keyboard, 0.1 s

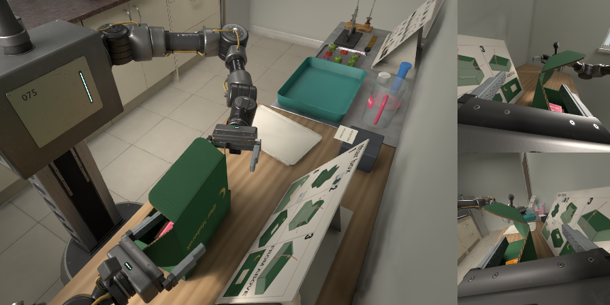R -102 519 299, 68 -1 73, 73 -7 -68, 110. L -5 518 485, -21 -2 -98, -98 7 21, 110. Base. Camera 724, 0 71 71, 100 0 0

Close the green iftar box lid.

R> a2 w11 q1 L> a9 s4 e1
